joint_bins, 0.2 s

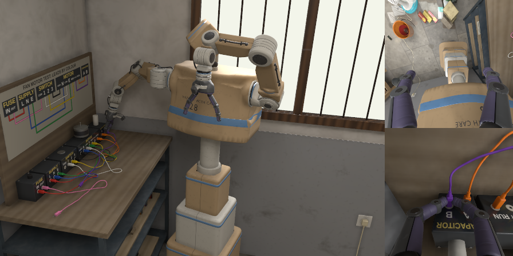R joints 92 132 -138 67 -29 10 21, -130 -753 51, 7 -28 -96, 97 25 0, 5, tips 0 -10 145, 0 12 145. L joints 141 4 -91 98 -85 51 -85, 274 71 452, 0 0 -100, 0 -100 0, 126, tips 0 75 146, 0 -74 147. Torso joints 632. Base. Camera 1564 653 981, -83 -40 -38, -45 89 3

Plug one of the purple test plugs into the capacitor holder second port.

124 133 131 137 129 124 128 0 128 128 128 128 128 128 128 128 128 129 128 128 128 255 128 128 128 128 128 128 128 128 128 128
